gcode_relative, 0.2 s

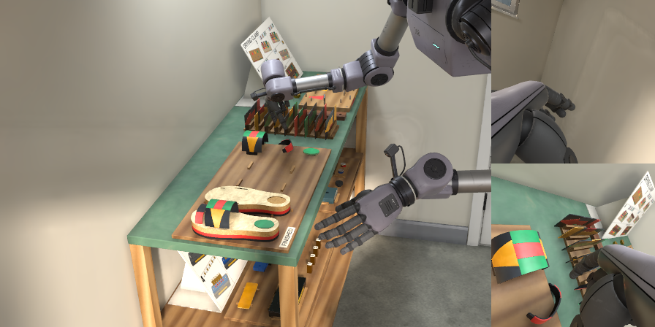R 349 -569 125, -28 10 -95, 10 -99 -13, 57, tips 15 -3 124, 25 96 126, 5 43 75, -11 40 66, -27 38 60. L 390 323 296, 76 -38 -53, -52 -84 -14, 96, tips 15 12 123, 26 -105 124, 5 -106 125, -16 -106 122, -40 -102 103. Base. Camera 658 1403 1010, -8 -88 -46, -99 12 -6

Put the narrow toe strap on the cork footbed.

T1 G91 G1 X-10.0 Y-19.4 Z-6.4 A0.2 B2.4 C-6.4 S57.7
